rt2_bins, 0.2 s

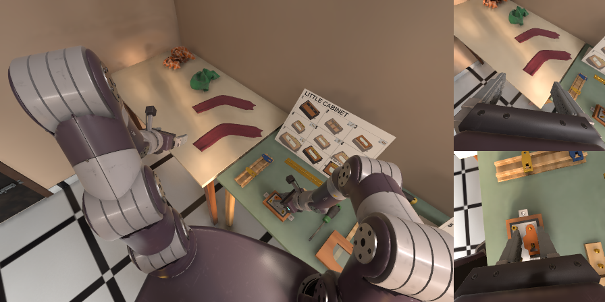R 405 -85 43, 25 45 -86, 87 -49 0, 35. L 397 366 311, 75 7 -66, 5 -100 -5, 94. Base. Camera 11 24 860, 56 19 -81, 32 -95 0

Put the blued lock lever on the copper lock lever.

0 128 127 132 128 128 128 161 128 128 128 128 128 128 0 128 128 128
